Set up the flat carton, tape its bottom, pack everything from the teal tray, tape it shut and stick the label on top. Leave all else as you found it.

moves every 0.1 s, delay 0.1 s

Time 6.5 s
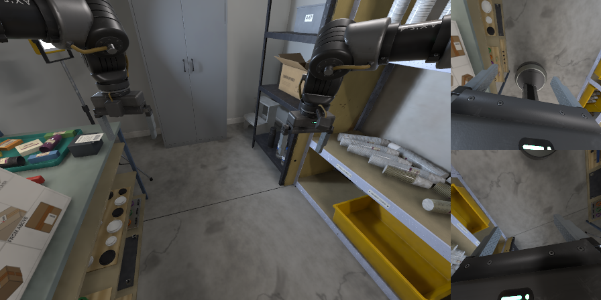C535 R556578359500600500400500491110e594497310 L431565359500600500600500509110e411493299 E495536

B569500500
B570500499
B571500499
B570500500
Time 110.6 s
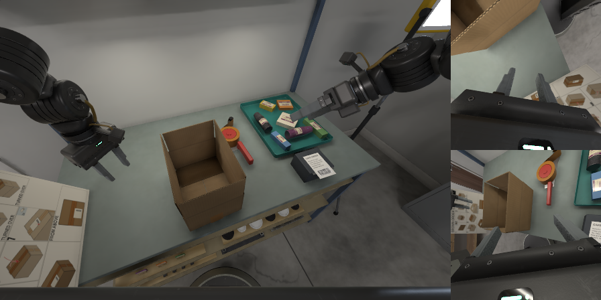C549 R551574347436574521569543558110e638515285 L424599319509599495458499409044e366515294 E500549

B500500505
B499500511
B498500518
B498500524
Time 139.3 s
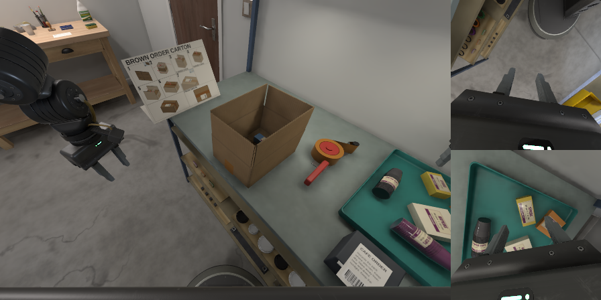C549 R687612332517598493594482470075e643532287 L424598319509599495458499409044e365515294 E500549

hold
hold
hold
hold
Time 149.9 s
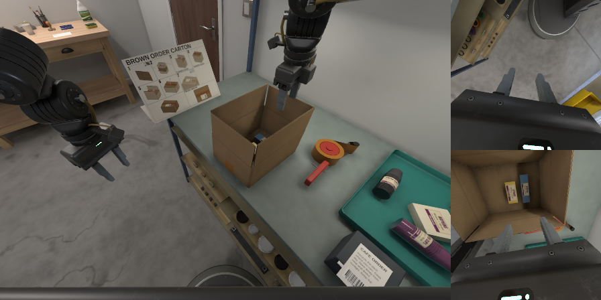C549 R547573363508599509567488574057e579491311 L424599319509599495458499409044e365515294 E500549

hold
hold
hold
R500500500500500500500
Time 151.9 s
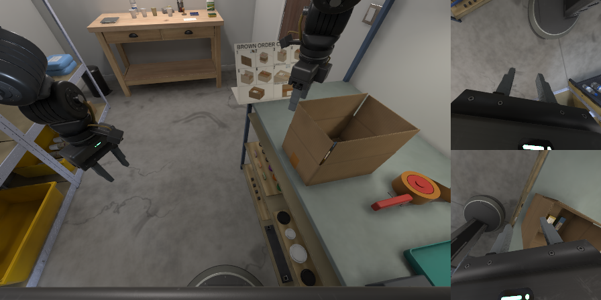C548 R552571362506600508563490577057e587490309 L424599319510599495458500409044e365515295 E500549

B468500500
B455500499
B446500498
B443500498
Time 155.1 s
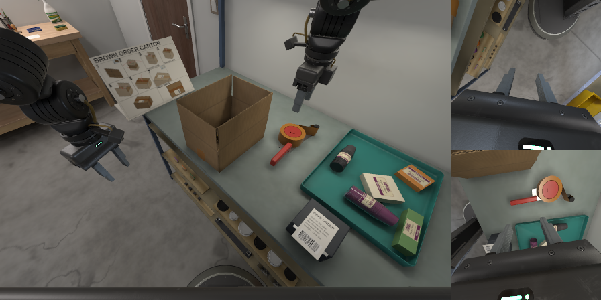C549 R557573360505600508565491576064e590491307 L425599319510599495458499409044e366515294 E500549

R555519490499505501504
R554518491499505501500
R551517491499505501505
R549517491499505500500e533512484
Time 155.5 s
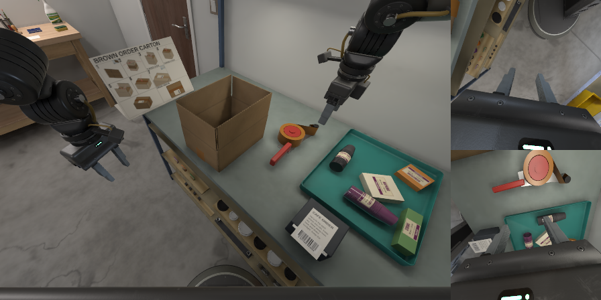C549 R579581356504600506570493571075e607496303 L424599319509599495458499409044e365515294 E500549

R551518490499505500504e531512483 L499500499
R552518490500505501500e530513483
R553518491500505501505e532518483
R553518491499505501500e530520484
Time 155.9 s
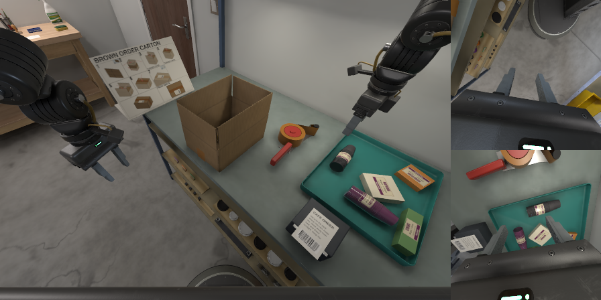C549 R600588353503600505575494566084e621501296 L424599319509599495458499409044e365515294 E500549

R552518491499505500505
R552517490499505500500e525522485
R552517490499505500504e523524486
R552518490499505501500
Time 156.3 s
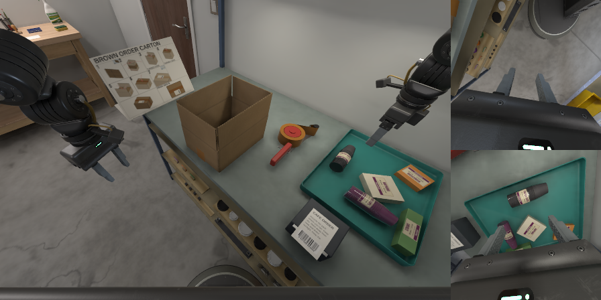C549 R622596349502600503579496561093e633510289 L424599319509599495458499409044e365515294 E500549

R552518490499505500505
R551517491500505500500
R552518491499505500500e512521493
R551518491499505500500
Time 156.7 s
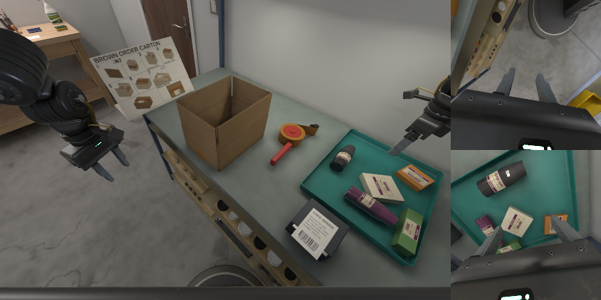C549 R643603345501600502584498555098e640518284 L424599319509599495458499409044e365515294 E500549

R552518491499506500500
R552517491500505500500e504518503
R552517491499505500500e500521509
R551518490499505500500e496523516
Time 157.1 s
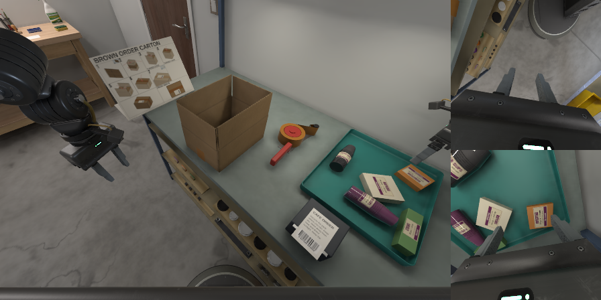C549 R665610341500600501587500549098e643526284 L424599319509599495458499409044e365515294 E500549

R548517492499505500500e490525524
R531510495
hold
hold
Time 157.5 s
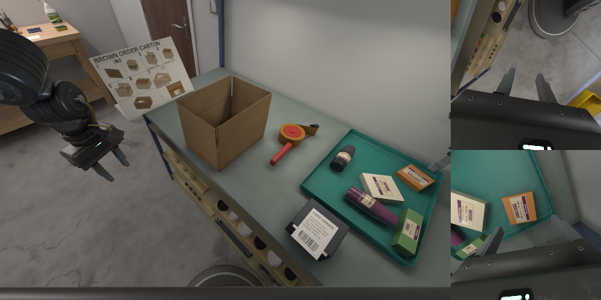C549 R680616338499600499590501544098e639535292 L424599319509599495458499409044e365515294 E500549

R499499500
hold
R497512501500501500512
R490531503500502500500
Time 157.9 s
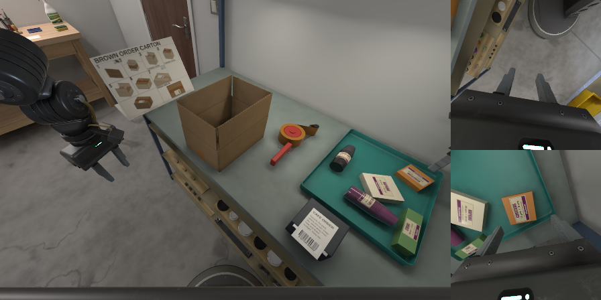C549 R680616338500600500590500544098e640536292 L424599319509599495458499409044e365515294 E500549

R489543502e508525495
R494544501e504529500
R499538499e501526502
R500529500e499519503
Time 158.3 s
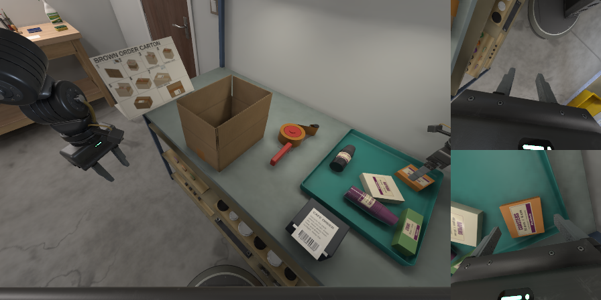C549 R677633339500600499591500542110e641544291 L424599319509599495458499409044e365515294 E500549

R500518500e499512502
R500508500e499506501
hold
hold
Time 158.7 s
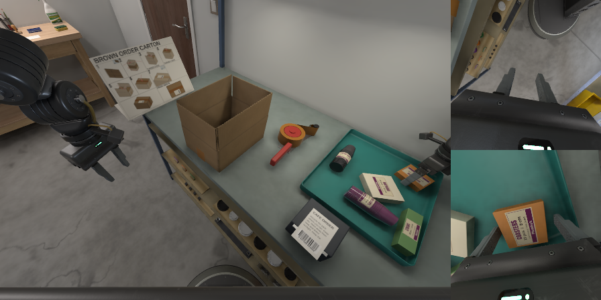C549 R677639339500600500591500542110e641550292 L424599319509599495458499409044e365515294 E500549

R500499500500500500465
hold
hold
hold
hold
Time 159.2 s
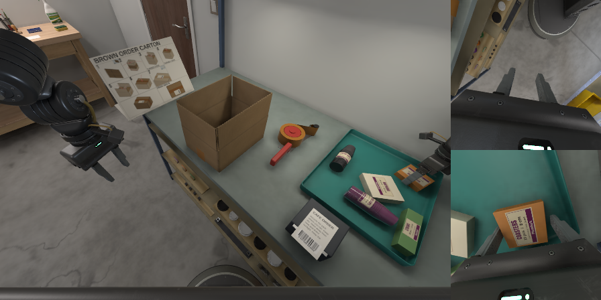C549 R677639339500600500591500542089e641550292 L424599319509599495458499409044e365515294 E500549

hold
R500496500
R500487500
R500476500
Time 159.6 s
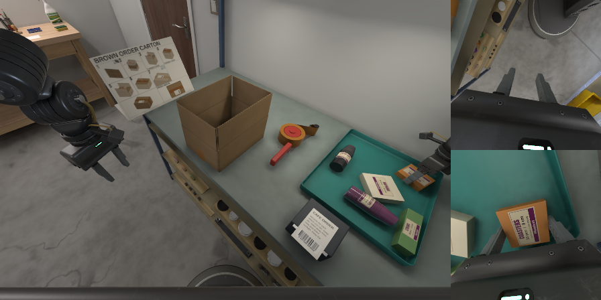C549 R677639339500600500591500542083e641550292 L424599319509599495458499409044e365515294 E500549

R499465499
R499462499
R499465500
R499475500
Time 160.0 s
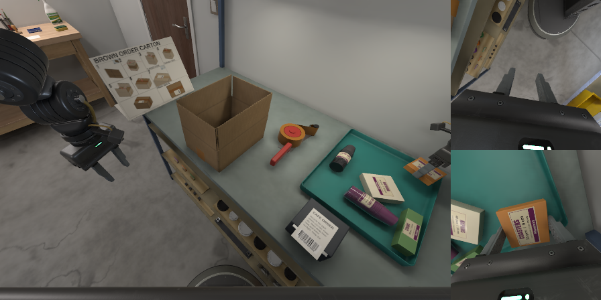C549 R677627339500600500591500542083e642542290 L424599319509599495458499409044e365515294 E500549

R500488500
hold
R500500500
hold
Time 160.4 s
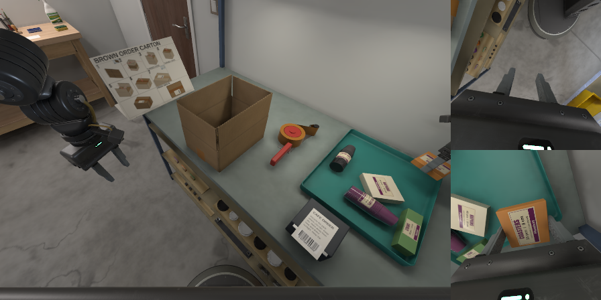C549 R677620339500600500591500542083e641539291 L424599319509599495458499409044e365515294 E500549

R496498500
R475493504500498500500
R451488507500496500500
R437483509501494500500
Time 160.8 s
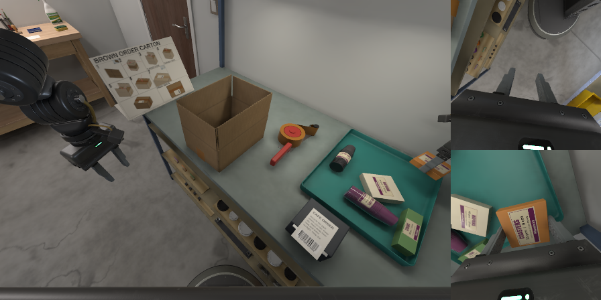C549 R673619339500600499590500543083e642538288 L424599319509599495458499409044e365515294 E500549

R435482509501494500500e502484492
R435483509500494501500e496484502
R435484509499495501500e490479509
R436484509499495501500e488481512
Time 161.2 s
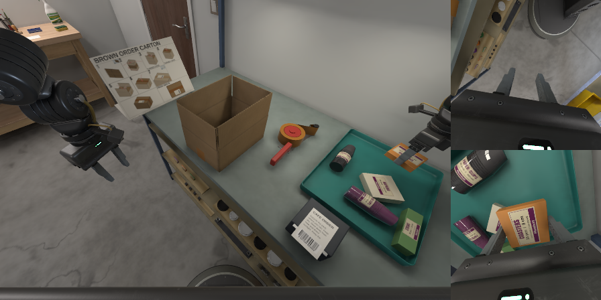C549 R648612343501600500586499550083e644532284 L424599319509599495458499409044e365515294 E500549

R436484509500495501500e484479516
R436484508500494501500e481478518
R435484508500494501500e477479522
R435484509499495501500e475484524
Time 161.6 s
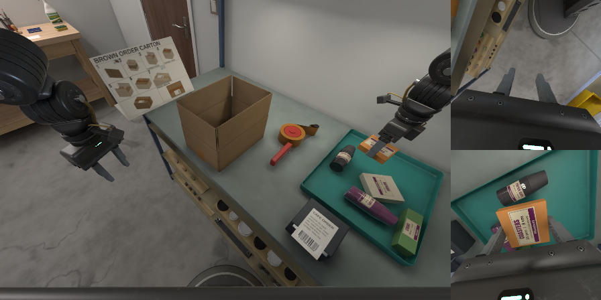C549 R622606347501600500582499557083e638523290 L424599319509599495458499409044e365515294 E500549

R434484510499495501500e468478526
R435485510500494500500e464476526
R436484509500494500500e463479525
R435483508500494501500
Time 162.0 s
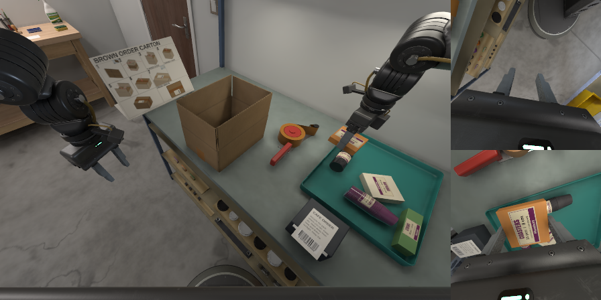C549 R595600351501600500578499563083e626514300 L424599319509599495458499409044e365515294 E500549

R436483509500494501500
R436484509500494501500
R437485510500495500500e450482519
R436484509500495500500e445478516
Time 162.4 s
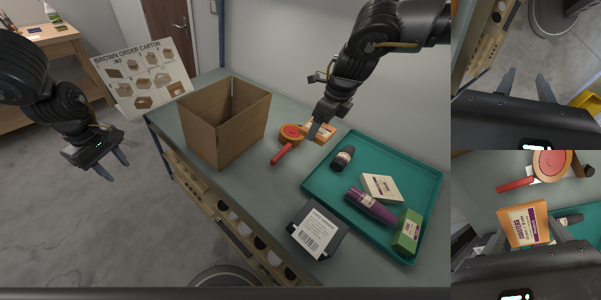C549 R569593354500600500572500569083e609509310 L424599319509599495458499409044e365515294 E500549

R440484508500495500500e448482513
R462490504
R486497502500498501500
hold
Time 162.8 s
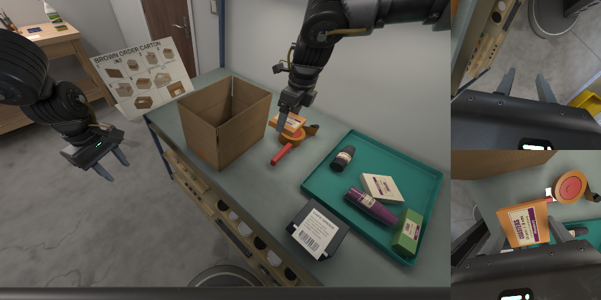C549 R547588358501600500568500574083e590502316 L424599319509599495458499409044e366515294 E500549

R504500500
hold
hold
R498499500
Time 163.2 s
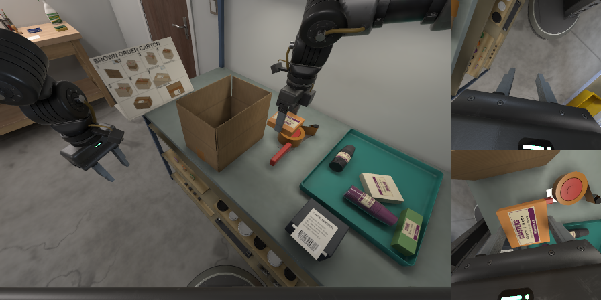C549 R546588358500600500567500574083e590502316 L424599319509599495458499409044e365515294 E500549

R498499500
hold
hold
hold
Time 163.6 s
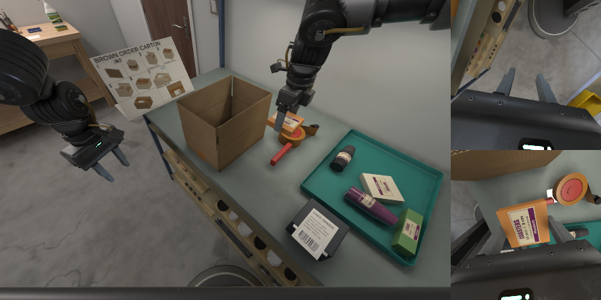C549 R546587358500600500567500574083e589502316 L424599319509599495458499409044e365515294 E500549

hold
R500497500 L500498500
R500491500e499491500 L500491500e500492500
R500482500e499482500 L500482500e500483500
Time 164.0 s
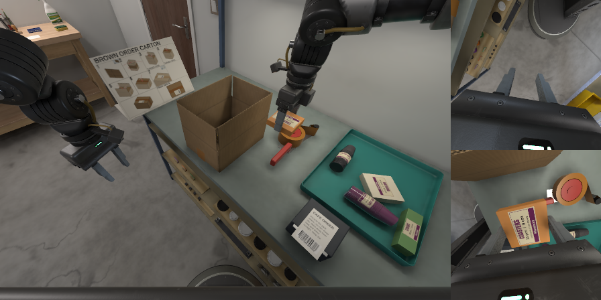C549 R546587358500600500567500574083e590502316 L424599319509599495458499409044e365515294 E500549

R500475499e500476500 L500475500e500476499
R500473499e500475499 L500473499e500475499
R500473499e499475499 L500473499e500475499
R500476500e499477500 L500476500e500477500
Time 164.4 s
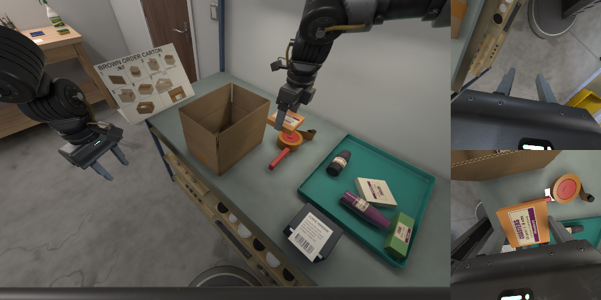C549 R546586358500600500567500574083e589503315 L424597319509599495458499409044e365516294 E500549

R500485500e500482502 L500485500e500482502
R500493500 L500493500
hold
hold
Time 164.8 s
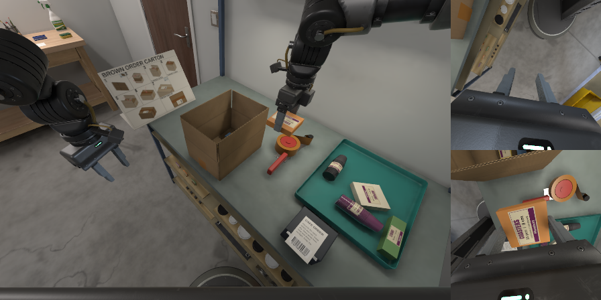C549 R546587358500600500567500574083e589502316 L424599319509599495458499409044e365515294 E500549

hold
hold
R501499500
B499500504
B495500512
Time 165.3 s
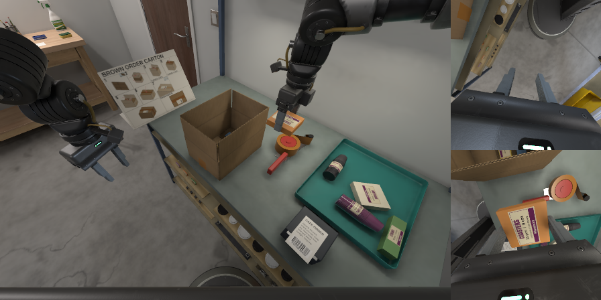C549 R546587358500600500567500574083e589502316 L424599319509599495458499409044e365515294 E500549

L500500500 B491500525
B486500537
R497498497 L498499497 B481499548
B477499558
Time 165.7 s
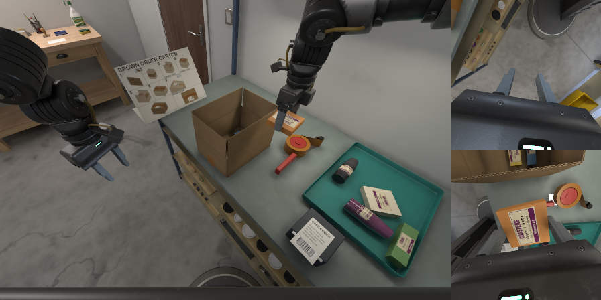C549 R546587358500600500567501574083e591502314 L424599319509599495458499409044e366515297 E500549

B475498566
R499499499 L499499498 B472498572
B470498575
B469498578
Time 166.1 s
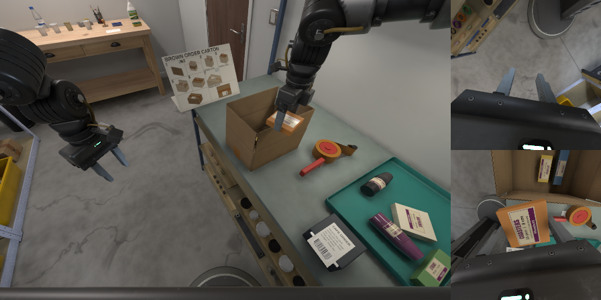C549 R545587358500600500567500574083e592502315 L424599319509599495458499409044e367515299 E500549

B469498581
B469498579
B470498576
L501500500 B472498570
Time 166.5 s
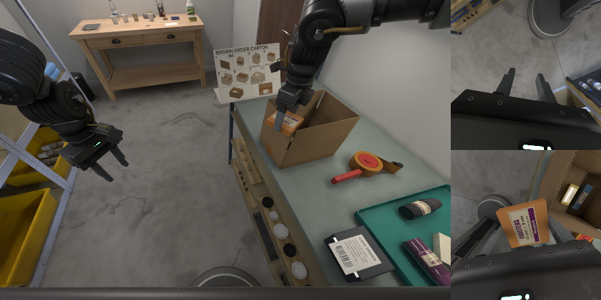C549 R545587358500600500567500574083e592502315 L424599319509599495458499409044e367515299 E500549

B475498563
B478499553
R502500501 B482499544
R503500501 L502500501 B487499533
